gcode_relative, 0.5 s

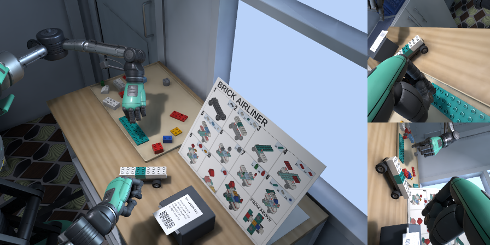R 534 -113 963, 61 35 -71, -14 93 34, 0, tips 21 44 80, 17 48 125, 6 44 75, -10 40 66, -22 39 60. L 492 240 908, -1 -1 -100, 9 100 -1, 0, tips 21 -44 80, 17 -47 124, 6 -44 75, -10 -41 66, -22 -39 60. Base. Camera 622 -628 1717, 4 72 -69, 100 -6 0

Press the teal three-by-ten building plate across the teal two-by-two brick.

T2 G91 G1 X-7.2 Y20.5 Z-22.9
